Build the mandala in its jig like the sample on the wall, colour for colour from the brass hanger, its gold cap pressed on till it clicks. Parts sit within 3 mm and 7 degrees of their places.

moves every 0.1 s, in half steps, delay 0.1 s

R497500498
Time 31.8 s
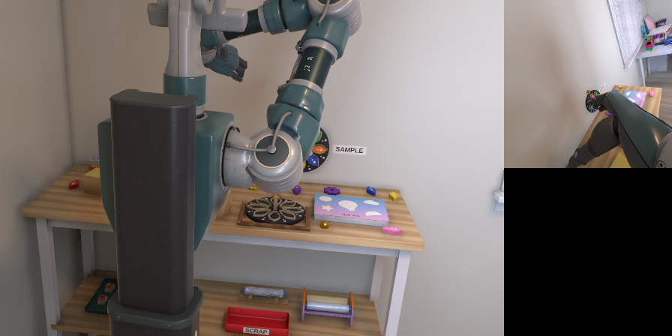C520 R479553585476547585597503525096t515488623i521606624m504606625r487607622l472604602e540512515

Rm500498500
Ri498500500m500481499r500489501l500498501
Ri496500500m500456485r500458494l502476507
Ri495500500m502444462r502436467l506446496
Ri496500500m502457456r503447447l507438468
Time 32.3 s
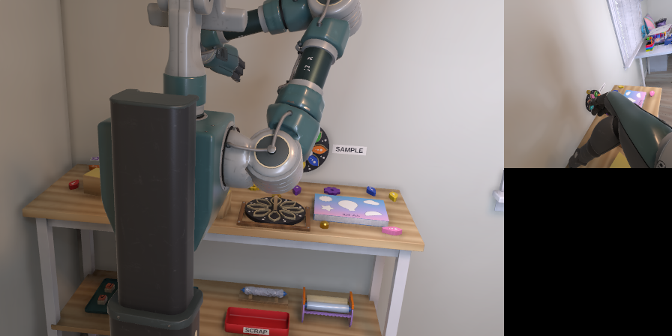C520 R479553585476547585597504525087t515488623i518605624m504575619r487580621l473591608e540512515

Rm502480467r502474452l504460454
Rl502486464
Rm500498493l501500485
Rm500500495r500501497l501500497
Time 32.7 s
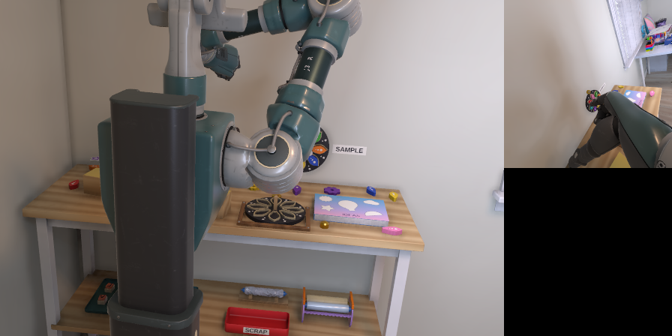C520 R479553585476547585597504525071t515488623i515605624m506544579r490539568l478539565e540512515

Rl501500498 B504501502
B514502508
Rl500500498 B526504515
Rl500500498 B537506522
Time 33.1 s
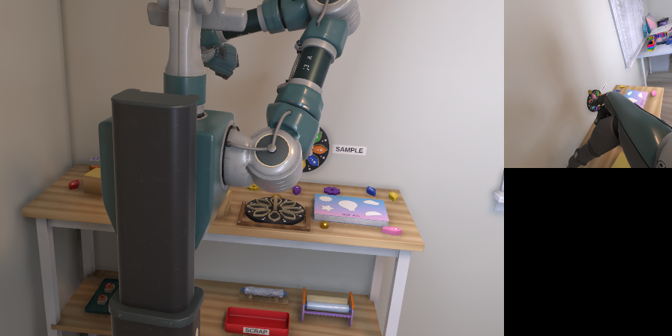C520 R477552587475546585596503527072t515488623i515605624m506544574r490540566l479538562e540512518

B543507525
Rl500500498 B543507524
B537506521
R499496492 B526505515
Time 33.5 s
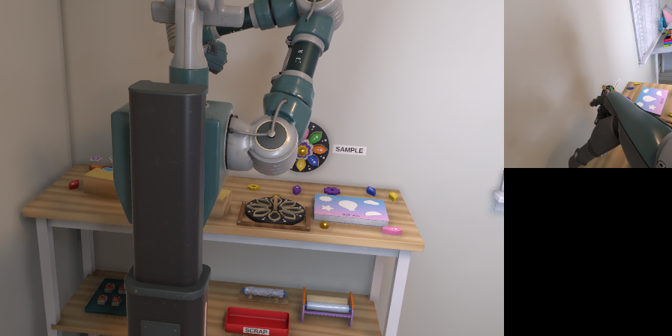C520 R468554608469547583594504534072t515488623i515605624m506544574r490540566l478539560e536512540

B513502508
hold
hold
hold
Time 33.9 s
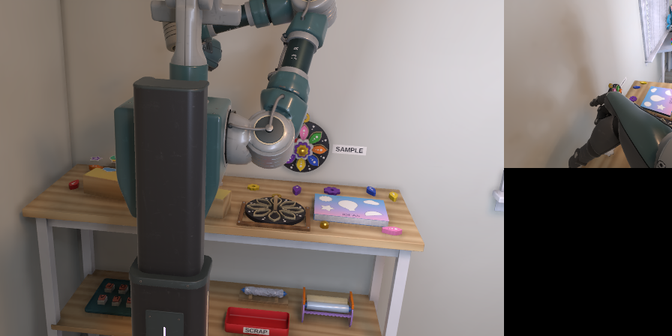C520 R465553612467546582593503536072t515488623i515605624m506544574r490540566l478539560e534512549

hold
hold
hold
hold
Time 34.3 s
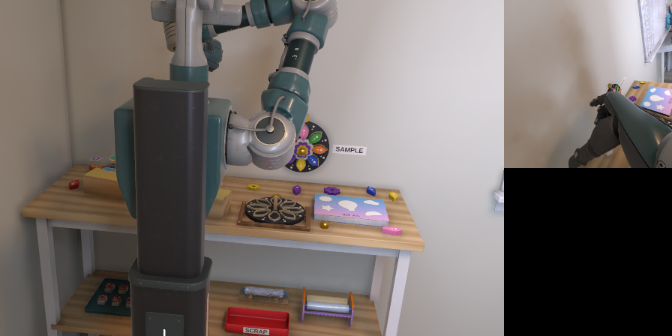C520 R465553612467547582593504536072t515488623i515605624m506544574r490540566l478539560e534512549

hold
R503504500497502498500t500503501i500492502
R510512503492504497500t500509501i500486501
R524522505486508495500t500511501i500484501
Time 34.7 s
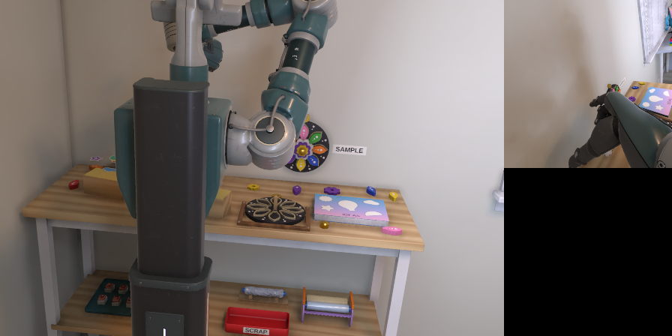C520 R466554612468548581594503535068t515489623i515601625m506544574r490540566l478539559e534512549

R536532509485510494500t500511501i500488500
R545544510483510493500t500511500i500489500
R552554510482510494500t500512500i500487500
R553558511482510494500t500511500
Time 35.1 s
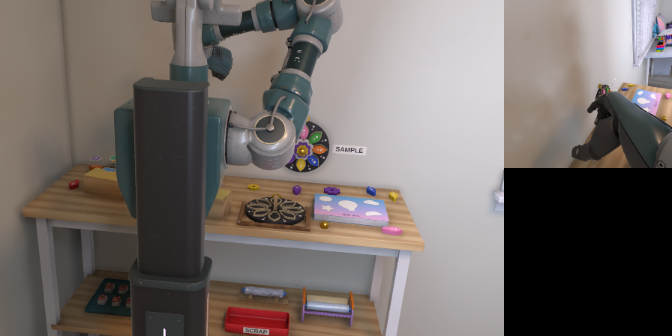C520 R475562615476559577596503528045t515503625i515584625m506544574r490540566l478539559e537515551

R553562511482510494500t500511500i500495500
R552562513482510494500t500502500i500497500
R553560511482510494500t501512499i501486498m500500498r500500498l501501498
R553560511484510496500t500501500i500499500m501500500r500500501l501500500e523524509
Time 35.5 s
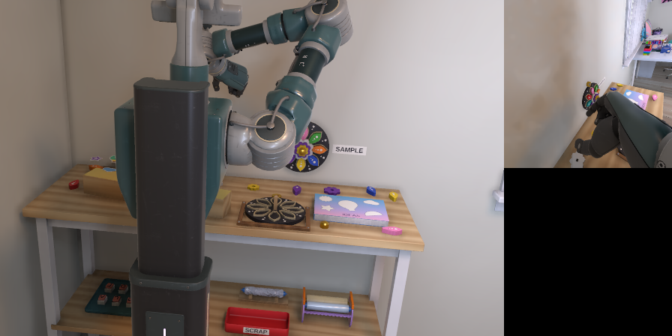C520 R488576618484570570598503520031t515513625i516576625m506544574r490540566l478539559e543521554

R555560513484510496500t499504500i499502500m500500501r500500501
R554560514481510496500t499499500l500500501
R554560514481510496500
R552562513482510497500
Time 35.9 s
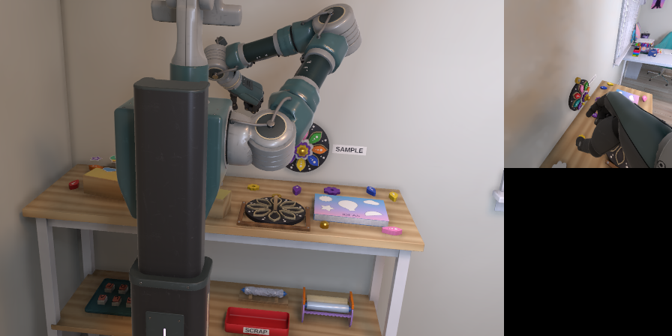C520 R501590621491579560599502513027t515517624i515575625m506544575r490540566l479539560e549527556

R553562511482510497500
R555560513482510497500
R555560513482510497500
R555562513481510499500
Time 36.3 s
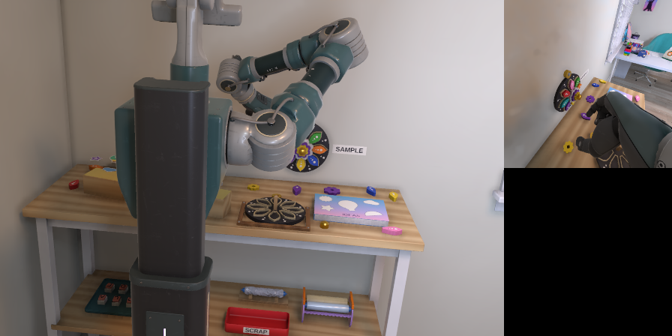C520 R513604624496587550600501505027t515517624i515575625m506544575r490540566l479539560e554534558

R554560514483510500500e513530509
R554560514483510500500
R554560514481510499500
R555560513481510499500
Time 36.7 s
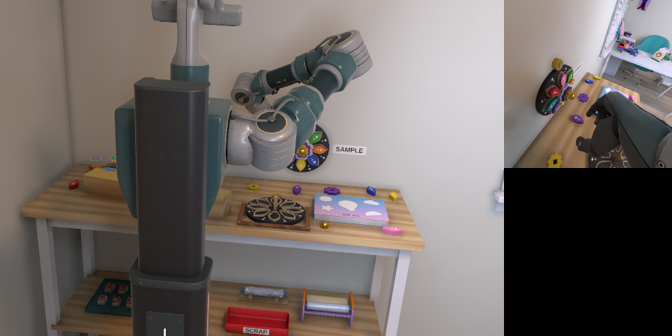C520 R526618627500593537600501497027t515517624i515575625m506544575r490540566l479539560e557541560

R554558514483510500500e519554511
R551550512483510500500e517554510
R545538510483510500500e507540510
R527524507487508501500
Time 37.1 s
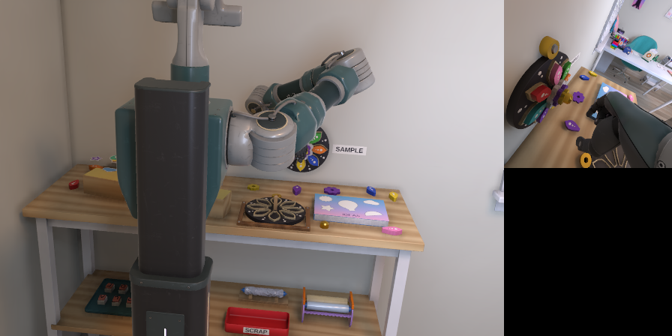C520 R538630630502597524599500490027t515517624i515575625m506544575r490540566l479539560e560551563

R515514503490506500500
R506506502494504501500
hold
hold
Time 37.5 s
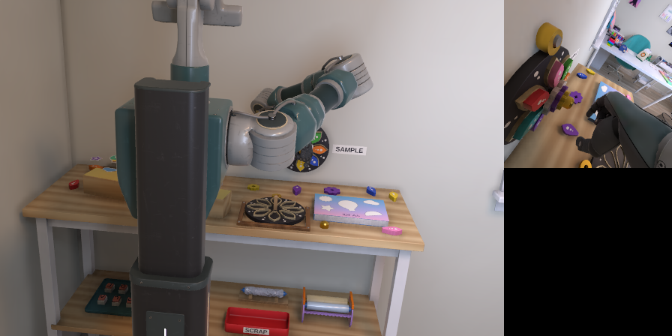C520 R541633630502599517599501486027t515517624i515575625m506544575r490540566l479539560e560554564

hold
hold
hold
R497498498
R496496495
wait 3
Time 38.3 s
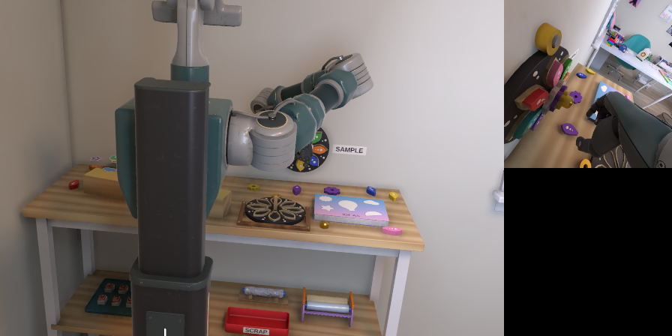C520 R541633630502598517599501486027t515517624i515575625m506544575r490540566l479539560e560554564

R496498495498508499500
R495498489496518499500
R492500480496528499500
R491500471494536501500
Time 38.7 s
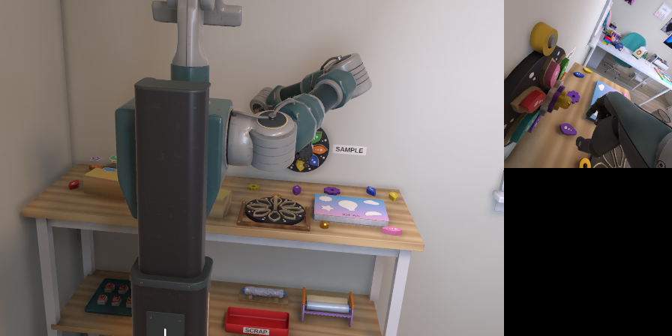C520 R541632629503599516598500479027t515517624i515575625m506544575r490540566l479539560e559554565

R490498466494538501500
R489496460496538502500
R489498457495538504500
R489498460493538503500
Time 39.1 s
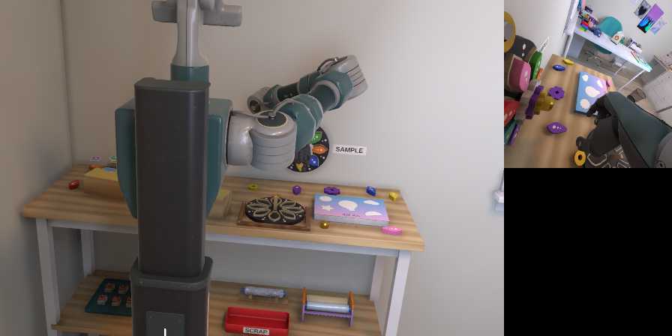C520 R539632622506599511589500454027t515517624i515575625m506544575r490540566l479539560e558556567

R490498463493538503500
R490500463495538504500
R491500464496538505500
R493498465496538505500e508502496
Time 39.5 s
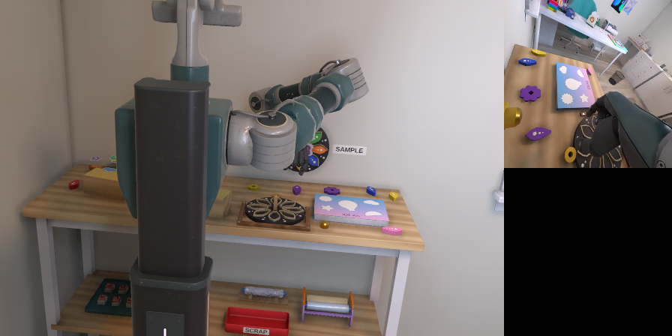C520 R537633614505600506572500430027t515517624i515575625m506544575r490540566l479539560e559557566

R492498470496538505500e509502494
R491498471496538505500
R493498473496538505500
R496498475496538505500
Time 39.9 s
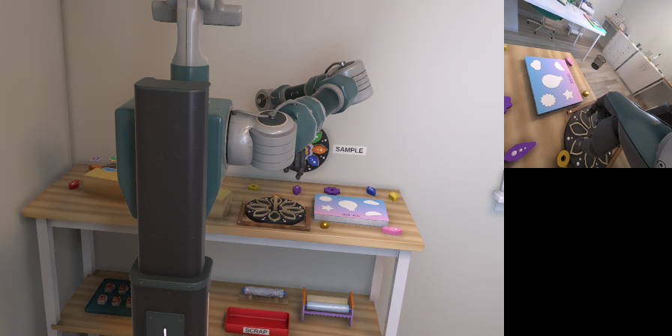C520 R536633607503600502549500413027t515517624i515575625m506544575r490540566l479539560e562558565

R496500478498538506500
R494500481498538506500
R494498484498538506500
R496498485498538506500
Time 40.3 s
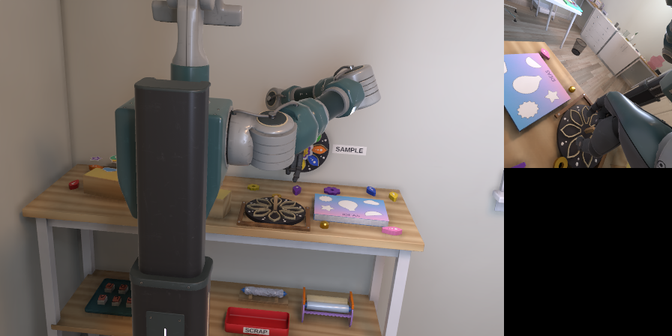C520 R535633603499600500522500403027t515517624i515575625m506544575r490540566l479539560e566560562

R498498489500538507500
R499500492501538506500
R500500497501538506500
R498498499501538506500
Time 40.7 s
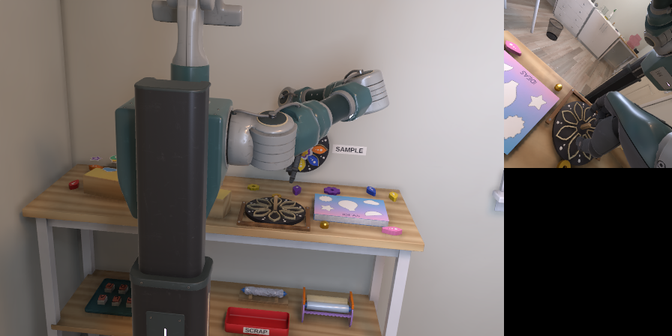C520 R534633600494600501494500400027t515517624i515575625m506544575r490540566l479539560e571562558

R500498503503538507500e517502483
R502500504503536507500
R503498507503536507500
R500498510502538504500
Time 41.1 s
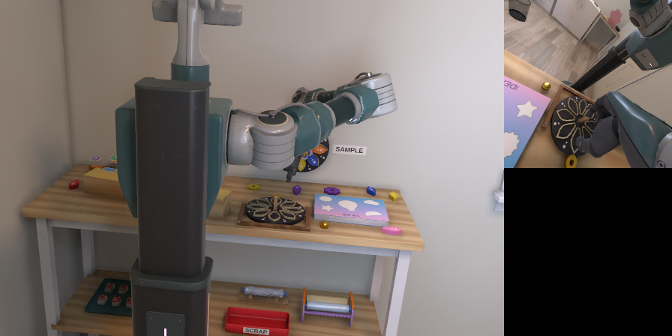C520 R535633601490599504466500406027t515517624i515575625m506544575r490540566l479539560e575562553

R502500514502538504500
R503500517504538505500
R503498520505538506500
R505498521506538505500
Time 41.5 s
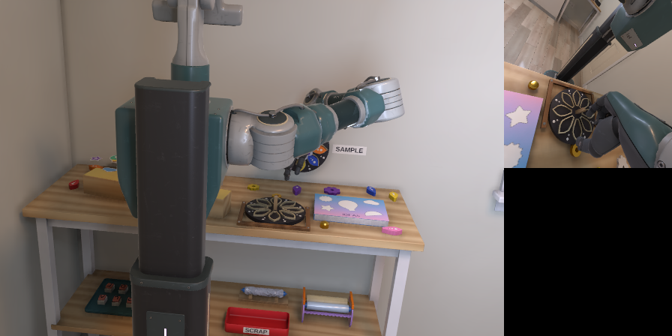C520 R536633605488599509441500419027t515517624i515575625m506544575r490540566l479539560e578564550

R505500524505538504500
R506500526505538504500
R505498531505538504500
R505498531506538502500
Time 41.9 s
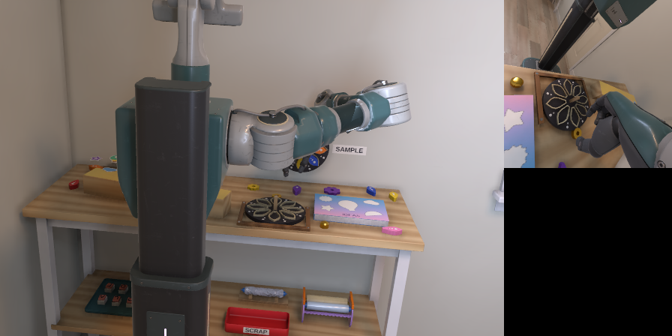C520 R537633610488598515422500437027t515517624i515575625m506544575r490540566l479539560e581566546

R505500534506538502500
R506502536508538503500e505502494
R508512537508538503500e502500497
R508522537507538500500e502506497
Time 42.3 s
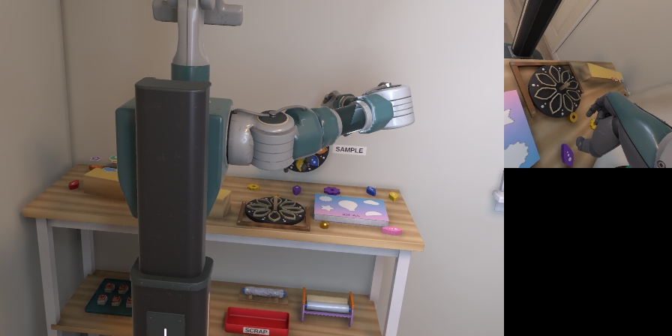C520 R539633619492597523406500465027t515517624i515575625m506544575r490540566l479539560e583566544

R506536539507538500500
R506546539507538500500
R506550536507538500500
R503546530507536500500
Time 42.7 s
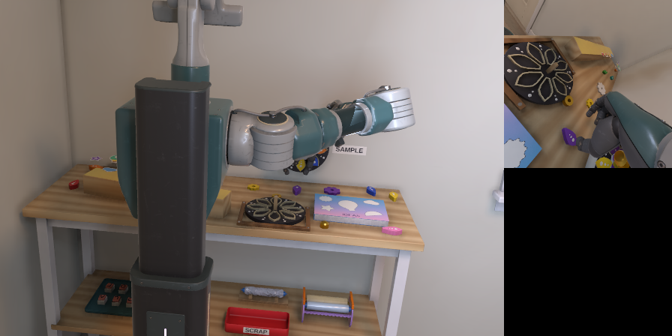C520 R541640628498596528400500493027t515517624i515575625m506544575r490540566l479539560e583569544

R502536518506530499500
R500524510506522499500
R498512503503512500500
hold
